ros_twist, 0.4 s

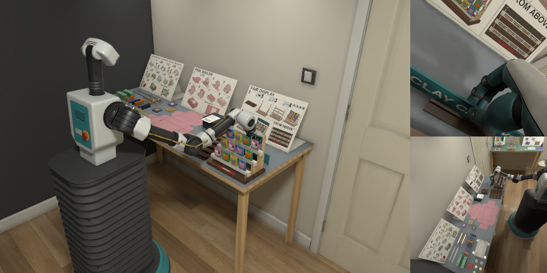R 658 -407 870, -6 7 -100, 99 -9 -7, 0, tips 15 39 124, 23 54 125, 6 54 126, -10 40 60, -21 40 54. Base. Camera -741 -1286 1798, 67 58 -47, 65 -76 0

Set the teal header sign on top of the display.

twist: {linear: {x: 0.000, y: 0.000, z: 0.030}, angular: {x: 0.00, y: 0.00, z: 0.00}}
gripper: {position: 0.000}
thumb: {thumb_x: -0.002, thumb_y: 0.000, thumb_z: 0.000}
index: {index_x: 0.000, index_y: 0.000, index_z: 0.000}
middle: {middle_x: 0.000, middle_y: 0.000, middle_z: 0.000}
ring: {ring_x: -0.002, ring_y: 0.004, ring_z: -0.004}
little: {little_x: -0.001, little_y: 0.003, little_z: -0.003}
cmd_vel: {linear: {x: 0.000, y: 0.000}, angular: {z: 0.000}}
